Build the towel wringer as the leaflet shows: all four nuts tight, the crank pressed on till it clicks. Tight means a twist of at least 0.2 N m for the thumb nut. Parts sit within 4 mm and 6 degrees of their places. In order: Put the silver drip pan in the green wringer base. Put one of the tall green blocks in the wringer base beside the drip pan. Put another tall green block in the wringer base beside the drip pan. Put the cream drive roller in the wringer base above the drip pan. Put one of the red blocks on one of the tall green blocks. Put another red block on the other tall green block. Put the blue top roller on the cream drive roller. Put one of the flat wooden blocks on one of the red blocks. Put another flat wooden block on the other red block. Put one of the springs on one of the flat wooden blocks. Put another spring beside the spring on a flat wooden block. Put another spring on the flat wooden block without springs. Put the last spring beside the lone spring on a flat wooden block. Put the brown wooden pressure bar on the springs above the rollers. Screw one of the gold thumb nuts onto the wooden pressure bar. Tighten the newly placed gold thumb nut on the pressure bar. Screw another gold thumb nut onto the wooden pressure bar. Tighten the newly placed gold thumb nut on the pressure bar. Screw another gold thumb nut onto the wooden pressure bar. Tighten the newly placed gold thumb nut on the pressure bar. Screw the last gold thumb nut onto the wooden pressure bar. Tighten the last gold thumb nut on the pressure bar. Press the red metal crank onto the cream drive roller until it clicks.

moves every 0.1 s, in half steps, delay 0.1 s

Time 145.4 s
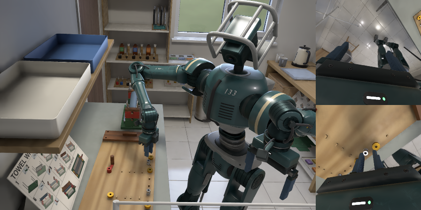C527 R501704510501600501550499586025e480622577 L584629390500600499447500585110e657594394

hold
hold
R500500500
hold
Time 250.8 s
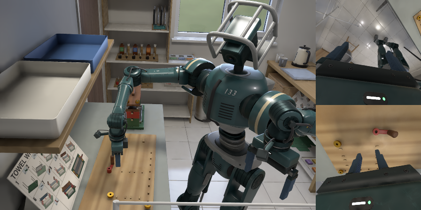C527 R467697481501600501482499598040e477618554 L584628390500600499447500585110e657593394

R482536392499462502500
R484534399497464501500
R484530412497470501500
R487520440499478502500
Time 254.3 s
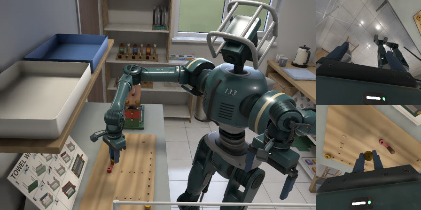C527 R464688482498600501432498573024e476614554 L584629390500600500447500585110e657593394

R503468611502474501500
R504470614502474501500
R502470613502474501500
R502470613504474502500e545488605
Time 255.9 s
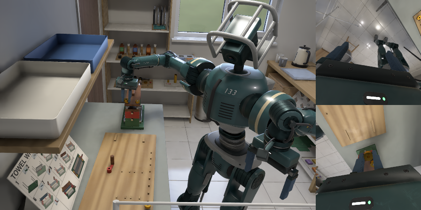C527 R466663577495600500400495505024e525619625 L584628390500600499447500585110e657593394

R499490616503474499500e551516514
R497494615503474499500e542516510
R495496614502474501500e536512507
R497498615502474501500e528504506
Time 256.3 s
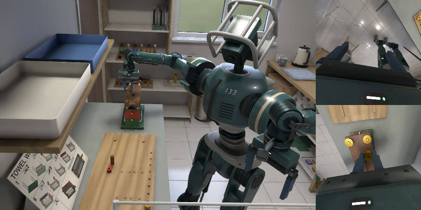C527 R466661601496600500401496486024e536622628 L584628390500600499447500585110e657593394

R497500615503474499500e518500504
R495502614503474499500e510496502
R494504613503474499500e496494500
R494508613503474497500e487490499
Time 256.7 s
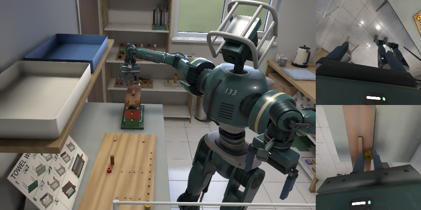C527 R465661625496600500405497468024e540622629 L584628390500600499447500585110e657593394

R493508610502474496500e476488496
R492510602502476495500e468486493
R489508583502480495500e461488489
R491506549503488497500e470492493
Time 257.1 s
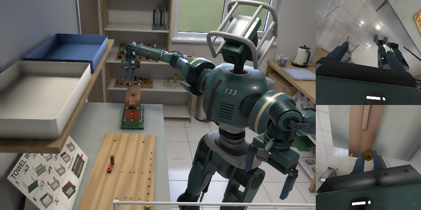C527 R464663649500600499413499451024e536620629 L584628390500600499447500585110e657593394

Re490496498
hold
R499498497
R498500499
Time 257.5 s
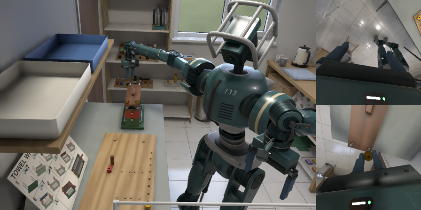C527 R463663655501600501415501447024e532619628 L584629390500600499447500585110e657593394

R498512499
R499522497
R499524497
R500518500
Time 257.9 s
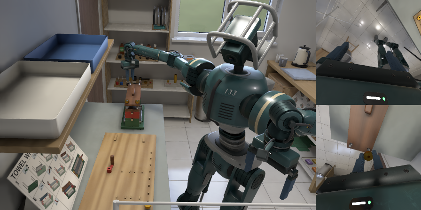C527 R463666655501600501415501447024e532619628 L584628390500600499447500585110e657593394

R500514500
R500512500
R500512500
R500510500
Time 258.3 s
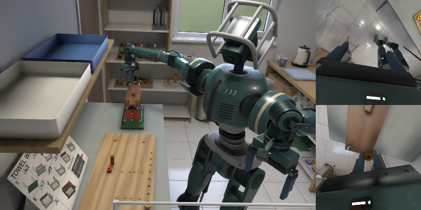C527 R463669655501600501415501447024e533619628 L584628390500600499447500585110e657593394

R500506500
hold
hold
R500504500
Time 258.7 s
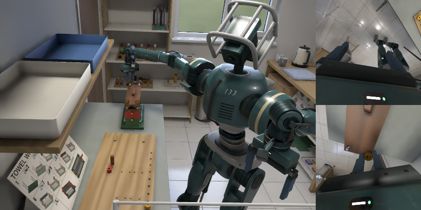C527 R463671655501600501415501447024e533620628 L584628390500600499447500585110e657593394

R500508500
R500512500
R500510500500508500500
R500506500500546500500
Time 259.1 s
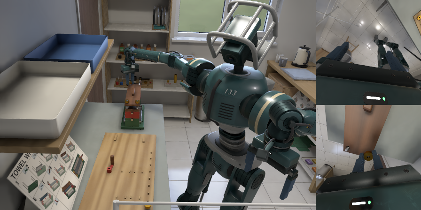C527 R463673655501600501415501447024e533620628 L584628390500600499447500585110e657593394

R500504500500586500500e498506499
R500504500500608500500
R500504500500612500500e505508498
R501504498500612500500
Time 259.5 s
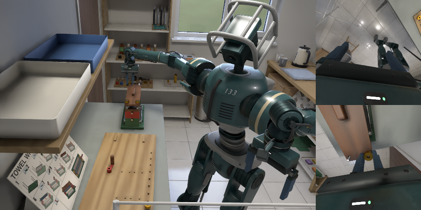C527 R463673655501600501400501506024e533620628 L585629390500600499447500585110e657593394

R501504498500614500500
R501504498500614500500e500506500
R501504498500614500500
R501504498500614500500e503508499
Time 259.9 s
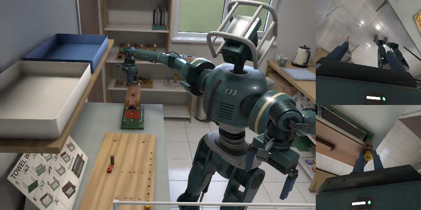C527 R463673655501600500436500577024e532621628 L584629390500600499447500585110e657593394

R501502498500612500500
R501502498500612500500e503508499
R501502498500612500500
R501502498500614500500
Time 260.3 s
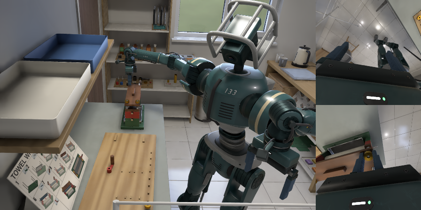C527 R463673655501600500512500599024e532622627 L584629390500600499447500585110e657593394

R501502498500614500500e500506500
R501502498500614500500
R501502498500612500500
R501502498500612500500e500506500
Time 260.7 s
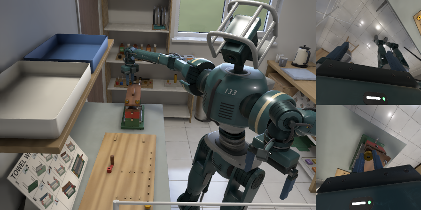C527 R463673655501600500581499559024e532623627 L584628390500600499447500585110e657593394

R501502498500614500500
R501502498500614500500e503508499
R501502498500612500500
R501502498500614500500e498510499
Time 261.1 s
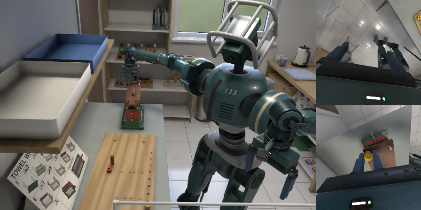C527 R463673655500600500598500481024e533624627 L584628390500600499447500585110e657593394

R501502498500614500500
R501502498500614500500
R501502498500612500500e498508499
R501502498500612500500
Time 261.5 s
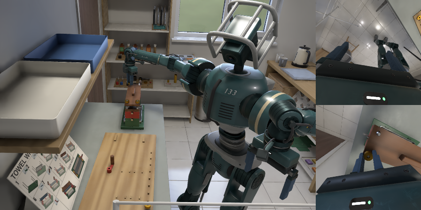C527 R463673655500600501553500415024e533625627 L584628390500600499447500585110e657593394

R501502498500606500500
R501502498500568500500e498506499
hold
R501502498500506500500
